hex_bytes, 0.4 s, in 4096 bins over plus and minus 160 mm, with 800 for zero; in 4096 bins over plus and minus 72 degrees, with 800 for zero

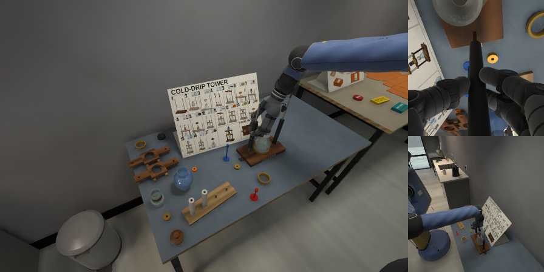R 233 586 655, -38 91 -14, 22 -5 -97, 9, tips 0 -18 176, 15 13 178, -15 15 178. Base. Head -10 43. Camera 773, 0 69 73, 100 0 0

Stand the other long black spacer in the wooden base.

8F97EBA2D800800800FFF800800800800800800800800800800800800800800
